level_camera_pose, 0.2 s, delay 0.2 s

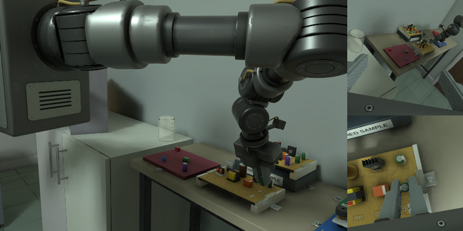R 250 319 723, 32 90 28, 65 0 -76, 13. L -427 54 1133, 94 28 -17, -13 -17 -98, 110. Base. Camera 387, 1 21 98, 100 -3 0
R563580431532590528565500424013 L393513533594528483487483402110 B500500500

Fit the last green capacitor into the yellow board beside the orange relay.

R563582431532590529566500424009
